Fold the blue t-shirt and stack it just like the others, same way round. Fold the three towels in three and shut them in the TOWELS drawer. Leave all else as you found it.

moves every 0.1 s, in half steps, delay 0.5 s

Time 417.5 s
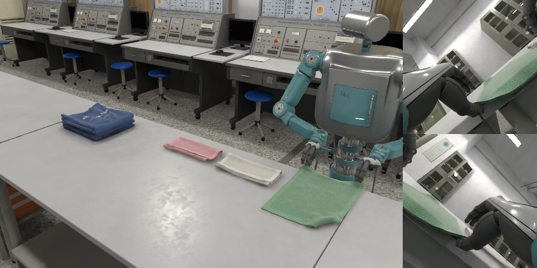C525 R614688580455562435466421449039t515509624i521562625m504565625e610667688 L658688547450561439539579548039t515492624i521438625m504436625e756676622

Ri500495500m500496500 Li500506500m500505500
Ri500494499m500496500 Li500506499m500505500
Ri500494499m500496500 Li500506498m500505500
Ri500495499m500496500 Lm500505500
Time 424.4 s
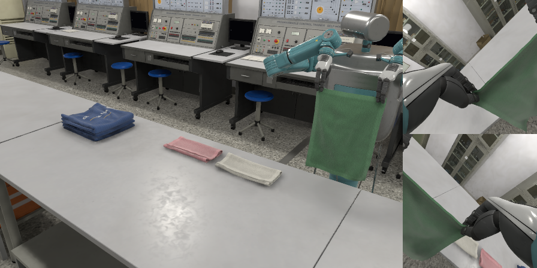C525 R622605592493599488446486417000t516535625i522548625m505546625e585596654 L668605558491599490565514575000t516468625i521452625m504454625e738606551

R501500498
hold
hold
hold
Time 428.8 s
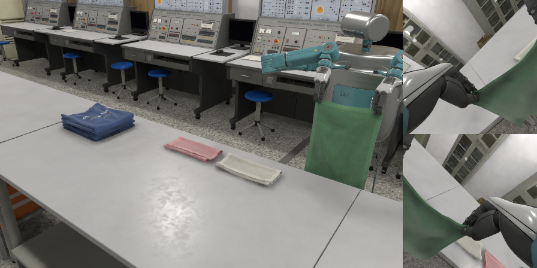C525 R622620591491598485447483417000t516535625i522548625m505546625e581595660 L667620557489598487564518575000t516468625i521452625m504454625e748607551

R491548489494500504500 L489548488494500504500
R487552483492500506500 L487550483494500506500
R483552477492500506500 L483552477494500506500e509540510
R480554472490500505500 L478554471491500507500
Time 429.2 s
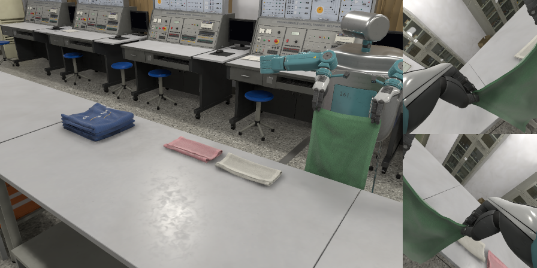C525 R621628589489598483447480418000t516535625i522548625m505546625e580598661 L666628555487598485564520574000t516468625i521452625m504454625e751612552

R476554466490500505500 L474554466491500507500
R471550460489500507500 L473550463491502507500
R470546458489500507500 L471546460490500509500
R470538458489500507500 L470540458490500509500
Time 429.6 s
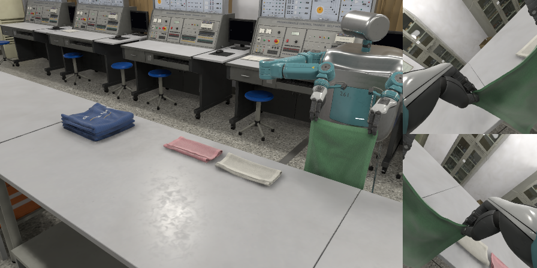C525 R617640585486596477448473419000t516535625i522548625m505546625e580605662 L662640550483596480563527573000t516468625i522452625m504454625e753619554

R468532457489500507500 L469532455491500507500
R467528455489498507500 L467526455489500507500
R465524454489498507500 L465524454489500509500
R464520452490500505500 L464520450490500509500e480512502
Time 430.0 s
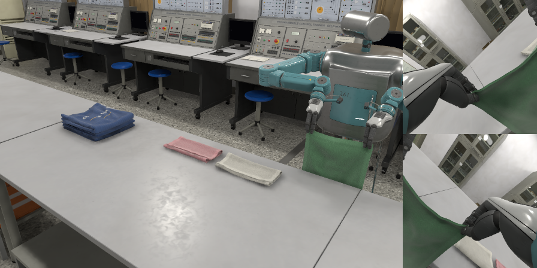C525 R611651576481594471449465421000t516535625i522548625m505546625e581612662 L656651542477594474561535571000t516467625i522452625m504454625e754626556

R463518449490500505500 L463518449491500507500e477508500
R463516449489500507500 L463514449491500507500e474508502
R464512452489500507500 L464512452491500507500
R467508455490500505500 L467508455493500508500
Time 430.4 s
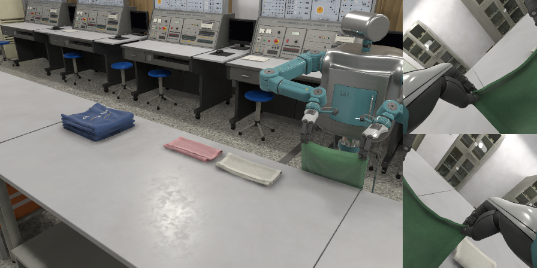C525 R604657566477590464451457424000t516535625i522548625m505546625e582617661 L649656532472590467559543568000t516467625i522452625m504454625e751630557

R469504455492500506500 L469506455493500508500
R470504458492500506500e515502482 L470504458491500507500
R471502462492500506500e513502481 L471502460492500506500
R474502466492500506500e514504484 L474500464494500506500
